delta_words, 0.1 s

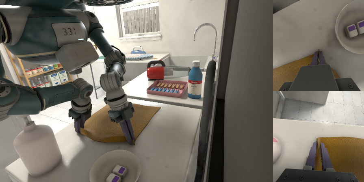R -285 372 528, -36 89 29, 52 -7 85, 14. L -57 372 428, 18 98 -10, -70 6 -71, 4. Camera 1238, -4 39 92, 100 10 0

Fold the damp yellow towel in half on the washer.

R right 3 down 2 away 6 cw 1 close 7 L down 1 away 1 tipaway 0 close 4
